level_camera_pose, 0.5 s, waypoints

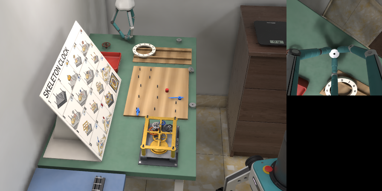R -92 922 1508, 0 100 0, 100 0 -5, 18, tips 0 -14 198, 13 7 199, -14 9 199. Base. Camera 946, -1 65 76, 100 2 0
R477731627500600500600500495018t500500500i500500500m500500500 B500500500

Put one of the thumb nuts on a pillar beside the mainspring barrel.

R479723595500600500579500561003t500515495i477489490m524486489
